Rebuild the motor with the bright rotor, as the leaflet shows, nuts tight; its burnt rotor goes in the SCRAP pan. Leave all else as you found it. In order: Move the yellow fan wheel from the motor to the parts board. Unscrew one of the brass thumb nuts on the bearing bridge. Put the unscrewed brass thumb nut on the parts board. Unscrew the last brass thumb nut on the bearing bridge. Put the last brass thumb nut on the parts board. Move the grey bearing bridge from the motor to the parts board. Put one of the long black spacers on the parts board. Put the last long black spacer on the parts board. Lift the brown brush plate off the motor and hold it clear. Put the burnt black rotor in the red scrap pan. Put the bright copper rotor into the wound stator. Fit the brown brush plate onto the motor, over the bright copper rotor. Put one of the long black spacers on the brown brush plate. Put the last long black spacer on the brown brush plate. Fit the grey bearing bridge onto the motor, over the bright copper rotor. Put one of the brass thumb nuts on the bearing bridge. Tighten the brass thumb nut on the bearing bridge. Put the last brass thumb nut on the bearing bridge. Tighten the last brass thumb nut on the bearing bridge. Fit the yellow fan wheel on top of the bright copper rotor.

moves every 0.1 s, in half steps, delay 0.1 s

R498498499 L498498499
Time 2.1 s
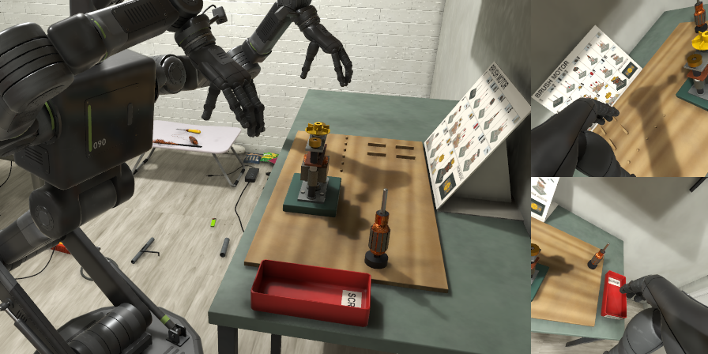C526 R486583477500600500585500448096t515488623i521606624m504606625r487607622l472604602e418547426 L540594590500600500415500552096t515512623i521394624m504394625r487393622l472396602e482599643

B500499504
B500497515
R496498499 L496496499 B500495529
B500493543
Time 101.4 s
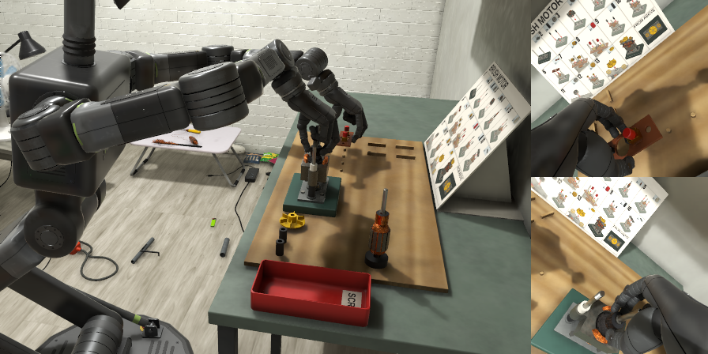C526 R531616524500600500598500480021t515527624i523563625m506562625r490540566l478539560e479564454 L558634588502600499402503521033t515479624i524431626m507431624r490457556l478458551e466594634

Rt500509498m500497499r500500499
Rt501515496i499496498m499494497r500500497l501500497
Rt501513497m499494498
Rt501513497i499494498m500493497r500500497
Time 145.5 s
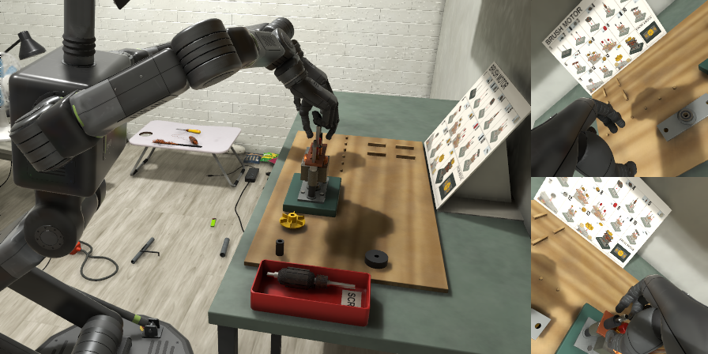C526 R533612536502600499598497480015t515525624i515569626m507543574r490541563l478539558e475551469 L534618600500600500402500520050t515486624i523420626m506421625r490459566l478461559e447587649

R498464499
R498442499r500500502e486476507
R495430494
R487430469
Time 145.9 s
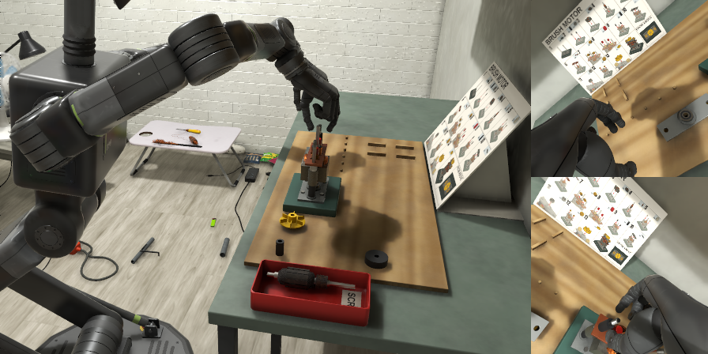C526 R533605536502600499598497480015t515525624i515569626m507543574r490541565l478539559e473549470 L534618600500600500402500520050t515486624i523420626m506421625r490459566l478461559e447587649

R480444440
R472468413
R468490398501500503500
R465502394
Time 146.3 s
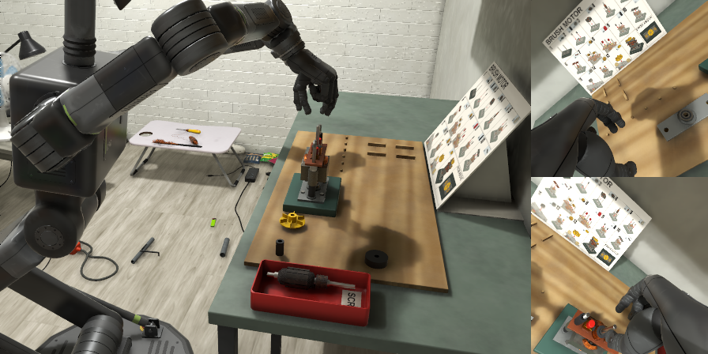C526 R530594525503600499598497480015t515525624i515569626m507543574r490541566l478539559e469543459 L534617600500600500402500520050t515486624i523420626m506421625r490459566l478461559e448587649

R466508397
R465524402e470508409
R468540405e469516411
R470556412501500503500e475528420
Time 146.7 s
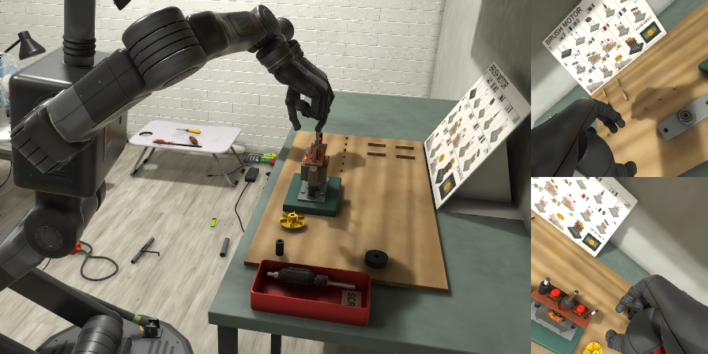C526 R521598501502600499598498480015t515525624i515569626m507543574r490541566l478539559e460544433 L534617600500600500402500520050t515486624i523420626m506421625r490459566l478461559e447587649

R475568420e479538428
R477574424e479540435
R476578425
R475576427
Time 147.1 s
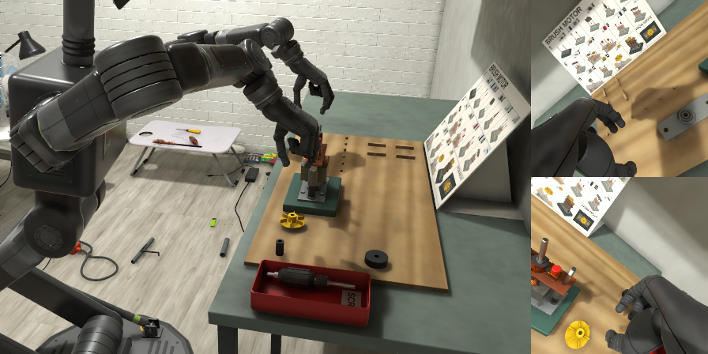C526 R517611487501600500598499480015t515525624i515569626m507543574r490541566l478539559e457550421 L534618600500600500402500520050t515486624i523420626m506421625r490459566l478461559e447587649

R473576426
R475572430502500501500
R479564438
R484548453
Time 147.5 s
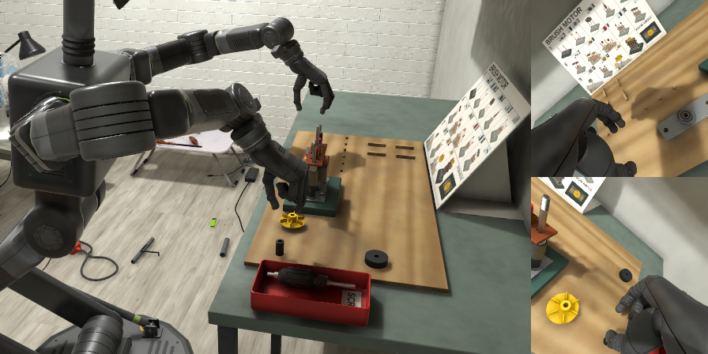C526 R511627472500600500598500480015t515525624i515569626m507543574r490541566l478539559e450561408 L534617600500600500402500520050t515486624i523420626m506421625r490459566l478461559e447587649

R490530469
R493514486
R496504495e499496502
hold
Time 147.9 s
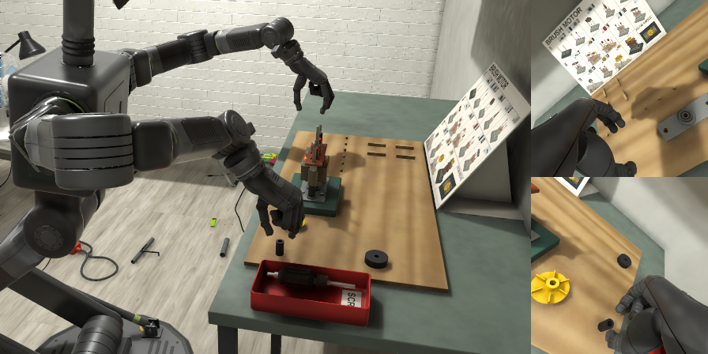C526 R509635464500600500598500480015t515525624i515569626m507543574r490541566l478539559e446567402 L534617600500600500402500520050t515486624i523420626m506421625r490459566l478461559e447587649

hold
R500510500499500502500
R500524500
R499528502
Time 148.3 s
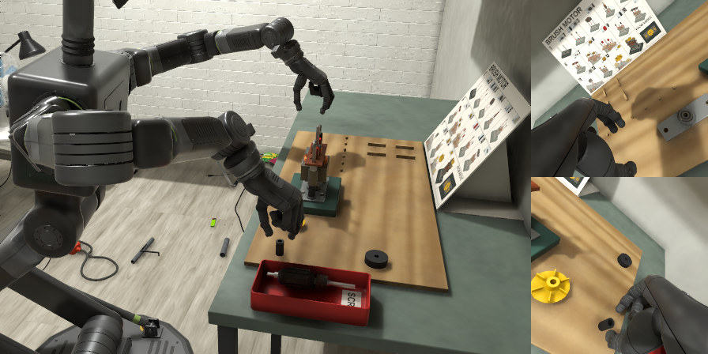C526 R509636464500600500598500480015t515525624i515569626m507543574r490541566l478539559e446566403 L534617600500600500402500520050t515486624i523420626m506421625r490459566l478461559e447587649

R497522501
hold
R498502499
hold
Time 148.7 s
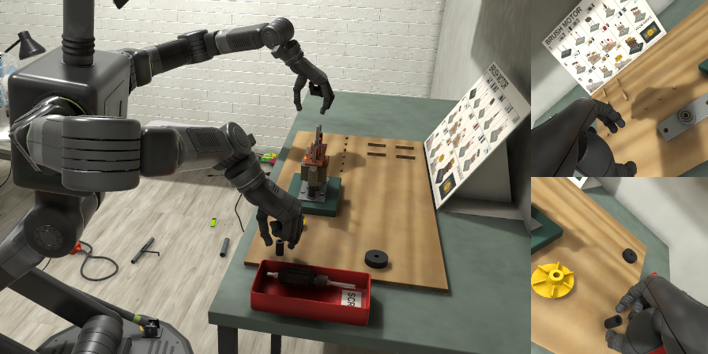C526 R509641465499600500598501480015t515525624i515569626m507543574r490541566l478539559e448568403 L534618600500600500402500520050t515486624i523420626m506421625r490459566l478461559e447587649

R498498499t500504501i500494500
hold
Rt500504500i500494500
Rt500506500i500494500
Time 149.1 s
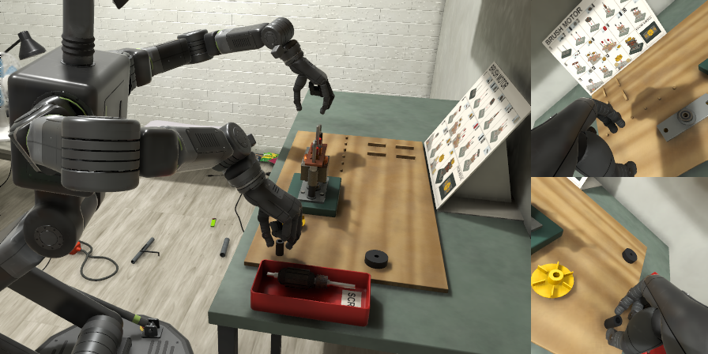C526 R509641465499600500598501480010t515528625i515564626m507543574r490541566l478539559e448568403 L534617600500600500402500520050t515486624i523420626m506421625r490459566l478461559e447587649

Rt500506500i501494500
Rt500505500i501494500
Rt500502499i500497499
Rt500506498i501493498m500500499r500500499l501500499
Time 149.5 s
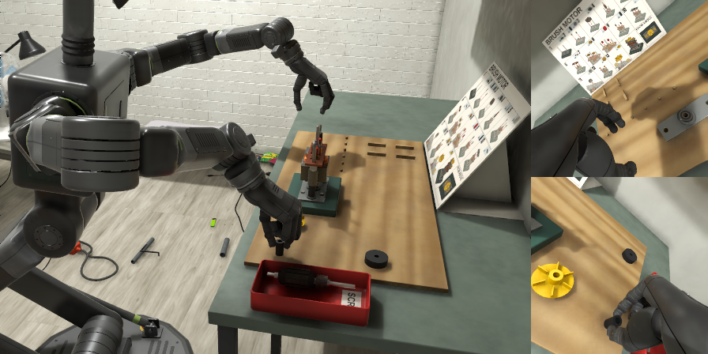C526 R509641465499600500598500480004t515532625i516559626m506543574r490541566l478539559e448568403 L534617600500600500402500520050t515486624i523420626m506421625r490459566l478461559e447587649

Rt501511496i502489496m500500497r500500497l501500497
Rt501513496i502488496
Rm500500497r500500497l501500497
Ri502488496m500500497r500500497l501501497
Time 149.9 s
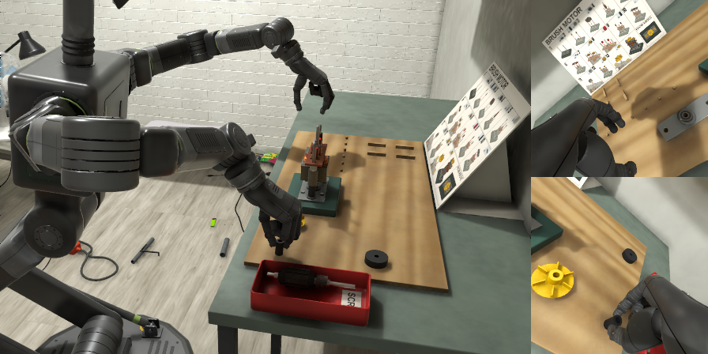C526 R509641465499600500598500480002t515533624i516558626m507543571r491541563l479539557e448568403 L534618600500600500402500520050t515486624i523420626m506421625r490459566l478461559e447587649

Rm500500497
Rm500500497r499500497l500500498
Rm500500497r499500497l500500498
R498490499 L497500493
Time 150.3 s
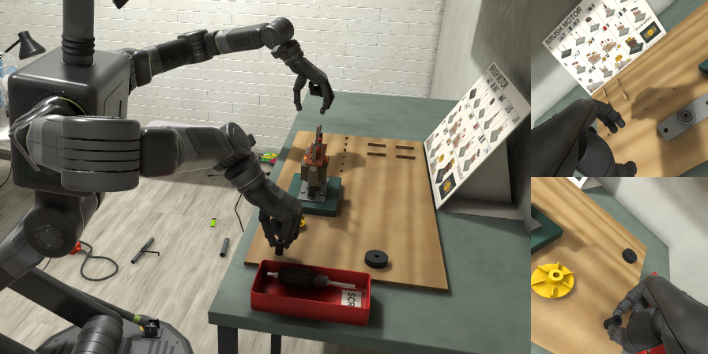C526 R509641465499600500598501480002t515533624i516558626m507544567r490540560l479540553e448568403 L534617600500600500402500520050t515486624i523420626m506421625r490459566l478461559e447587649

R499476502m500500497r500501497l500501498 L497506483
R502456511 L498518467
R508438524 L498528450499500497500
R516428540m500501498r500501499l500501499 L497538433
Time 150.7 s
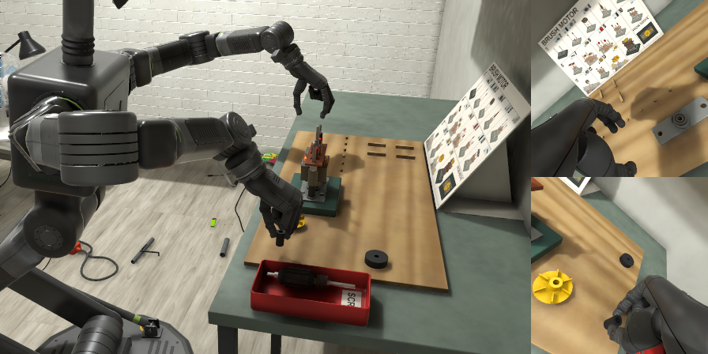C526 R510635466500600500598500480002t515533624i516558626m507544565r490541557l479541552e447566404 L534620595500600500402500520050t515486624i523420626m506421625r490459566l478461559e449588648

R521422555e528448548 L497544423499498497500
R523422562e529446556 L498544424
R523420566r500501499 L497540430499498497500
R523420566 L496532442
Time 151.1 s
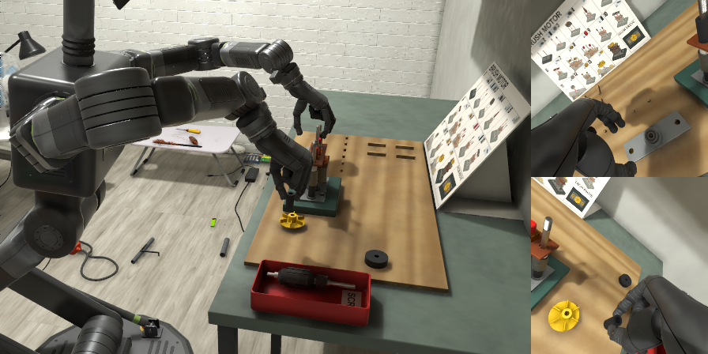C526 R515619478499600500598501480003t515533624i516558626m507545563r490542556l478541551e452556412 L533630580502600500402502519050t515486624i523420626m506421625r490459566l478461559e455591644

R523420566 L496520459
R522422563 L497510479
R522422563
R524426567
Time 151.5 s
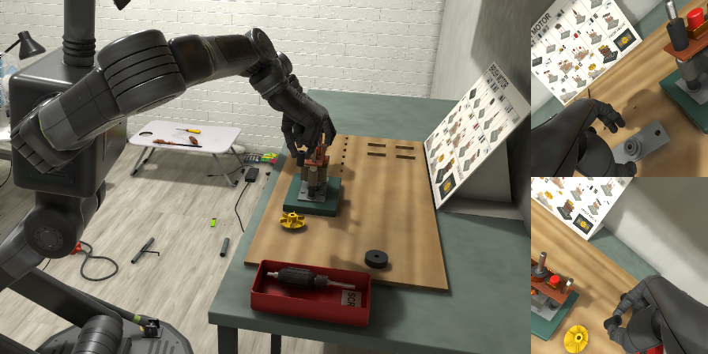C526 R520602492499600500598501480003t515533624i516558626m507545563r490543556l478541551e458548425 L533634572502600500402502519050t515486624i523420626m506421625r490459566l478461559e460594640

R527436574e522468578 L498498499
R527464574e524478579 L498498499
R524502567
R517530546
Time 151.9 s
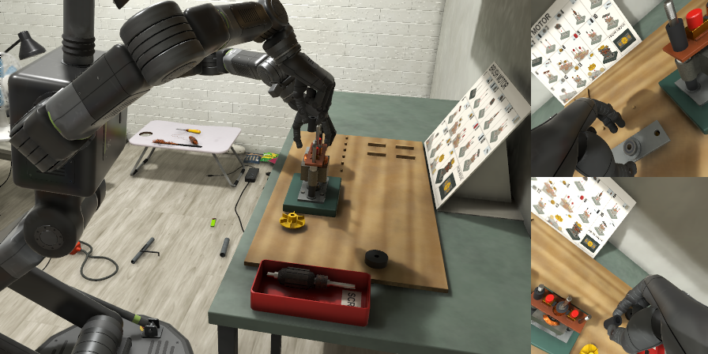C526 R526592507499600499598501480003t515533624i516558626m507545563r490543556l478541551e462541441 L533634572502600500402502519050t515486624i523420626m506421625r490459566l478461559e460594640

R508532520
R501524503t502512497
R497510498
hold
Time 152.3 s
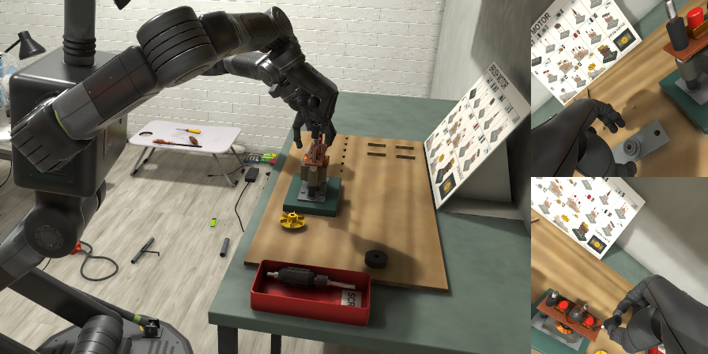C526 R528598512499600500598501480003t516533624i516558626m507545563r490543556l478541551e467544446 L533634572502600500402502519050t515486624i523420626m506421625r490459566l478461559e460594640

hold
hold
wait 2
R498500496499500497500
R496502495499500494500
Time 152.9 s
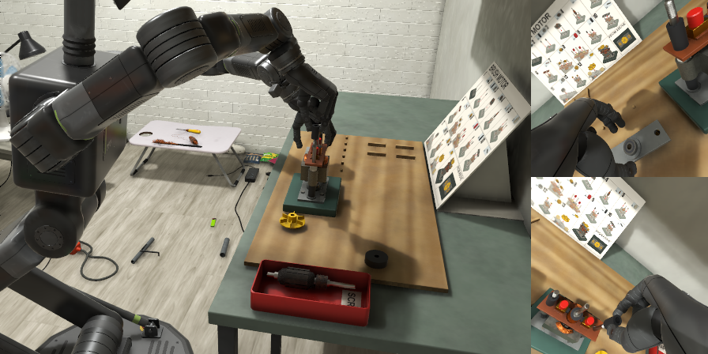C526 R528598512500600500598500480003t516533625i516558626m507545563r490543556l478541551e467544446 L533634572502600500402502519050t515486624i523420626m506421625r490459566l478461559e460594640

R498504496
R498506496
R498510496
hold
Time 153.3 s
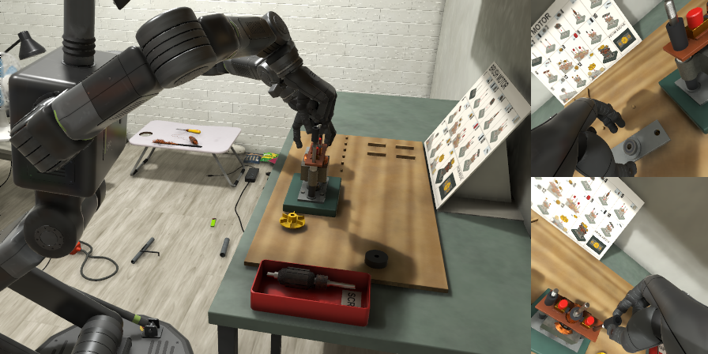C526 R528600512502600499598498480003t516533625i516558626m507545563r490543556l478541551e467544446 L533634572502600499402502519050t515486624i523420626m506421625r490459566l478461559e460594640

hold
R498498499
hold
R498500499
R498512499
R497526498
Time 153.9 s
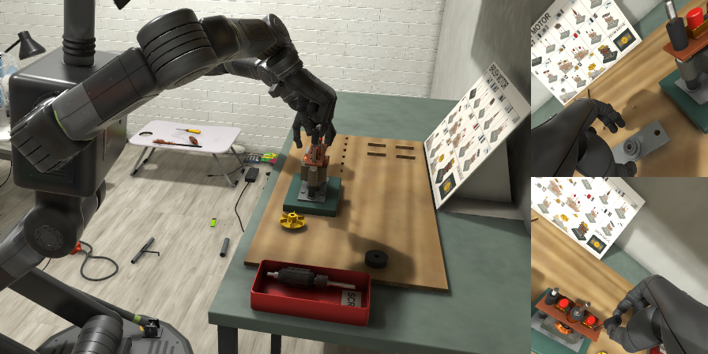C526 R528601512502600499598498480003t516533625i516558626m507545563r490543556l478541551e467544446 L533634572502600499402502519050t515486624i523420626m506421625r490459566l478461559e460594640

R498540496
R498544496
R498538499
R498524499t501509498i501490497
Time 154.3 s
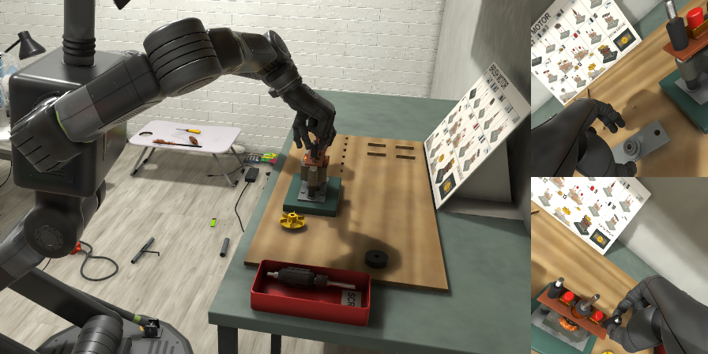C526 R528610511502600499598498480003t516533625i516558626m507545563r490543556l478541551e469547446 L533634572502600500402502519050t515486624i523420626m506421625r490459566l478461559e460594640

Rt500503499i500497499
Rt500499500i500501500
Rt500499500i500501500
Rt500498500i500502500
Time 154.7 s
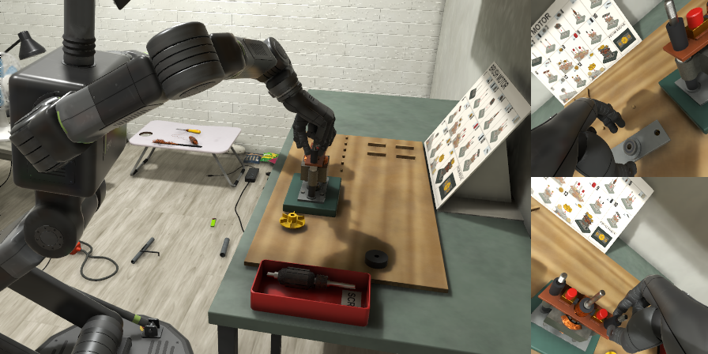C526 R528612511502600499598498480005t516532625i516560626m507545563r490543556l478541551e470549446 L533634572502600499402502519050t515486624i523420626m506421625r490459566l478461559e460594640

Rt500498500i500502500
Rt500495500i500506500m500500502r500499501l500499501
Rt500494500i500508500m500500504r500497503l501497503
Ri499506499m500499504r500498506l500498505
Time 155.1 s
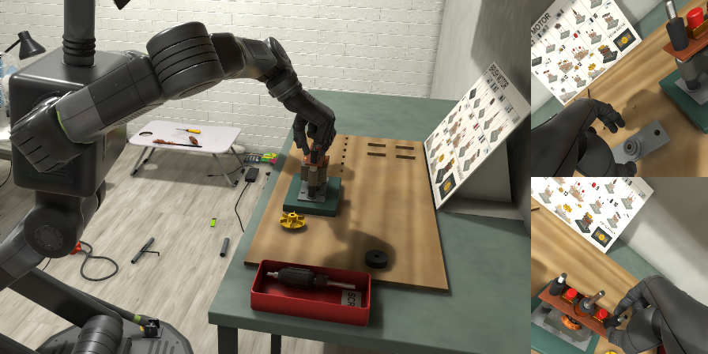C526 R528612511502600499598498480011t516528625i516564626m507545564r490542556l478541551e470549446 L533634572502600499402502519050t515486624i523420626m506421625r490459566l478461559e460594640

Rm500499508
Rt499500500r500500503l500500503
Rm500500502r500500502l500501503
Rm499500502r500500502
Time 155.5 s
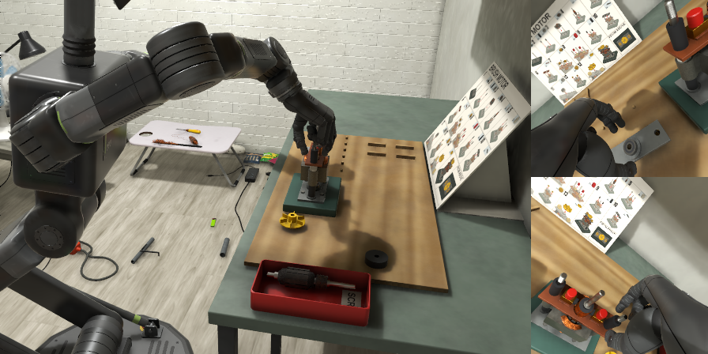C526 R528612511502600499598498480016t515525625i515568625m507543572r490540562l478539556e470549446 L533634572502600499402502519050t515486624i523420626m506421625r490459566l478461559e460594640

Rr500500502l501500502
Rr500500502
Rm500500501r500500502l501500501
Rm500500501l500500501
R497496498 L498500499
R497482498 L498508499
R498464499 L498516499500498500500
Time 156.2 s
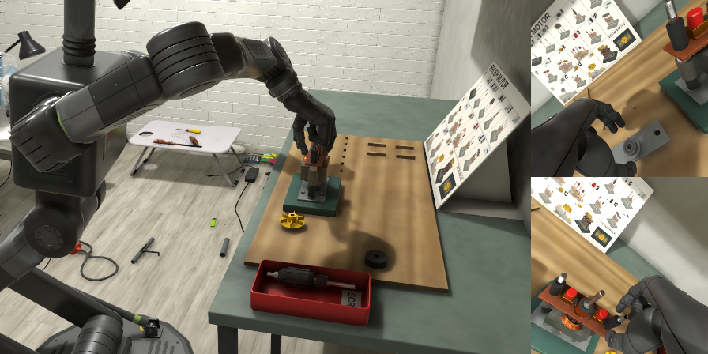C526 R528612511502600499598498480015t515525625i515569625m506543574r490540565l479539559e470549446 L533634572502600499402502519050t515486624i523420626m506421625r490459566l478461559e460594640

R498442499 L497522498e500504500
R497430493t500499499i500501500 L498524496501498498500
R487434469 L499520497
R474450442t500499500e465478452 L497516498t500497500i500503499m500503500
